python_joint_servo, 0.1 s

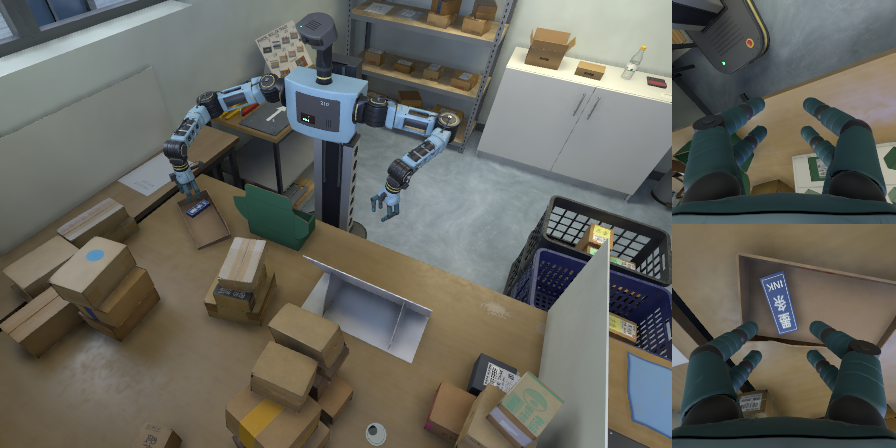R joints 59 62 -63 79 76 -87 -49, 510 -414 115, 0 0 -100, 44 90 0, 53, tips 19 -34 131, 19 35 131, -19 35 131, -19 -34 131. L joints 98 103 -107 126 93 -80 -97, 327 375 159, 0 -18 -98, 49 86 -16, 39, tips 18 27 131, 19 -28 131, -19 -28 131, -19 28 131. Torso joints 687. Base. Camera 1391 591 1186, -65 -25 -72, -39 92 3
right.servo_j([1.036, 1.075, -1.099, 1.387, 1.331, -1.516, -0.854])
right.gripper.move(0.053)
right.move_thumb(0.019, -0.034, 0.131)
right.move_index(0.019, 0.035, 0.131)
right.move_middle(-0.019, 0.035, 0.131)
right.move_ring(-0.019, -0.034, 0.131)
left.servo_j([1.714, 1.793, -1.865, 2.194, 1.620, -1.395, -1.696])
left.gripper.move(0.039)
left.move_thumb(0.018, 0.027, 0.131)
left.move_index(0.019, -0.028, 0.131)
left.move_middle(-0.019, -0.028, 0.131)
left.move_ring(-0.019, 0.028, 0.131)
torso.move(0.687)
base.move(0.000, 0.000, 0.000)

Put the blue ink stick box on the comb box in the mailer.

right.servo_j([1.026, 1.074, -1.103, 1.384, 1.330, -1.503, -0.886])
right.gripper.move(0.052)
right.move_thumb(0.019, -0.035, 0.131)
right.move_index(0.019, 0.034, 0.131)
right.move_ring(-0.019, -0.035, 0.131)
left.move_ring(-0.019, 0.029, 0.131)
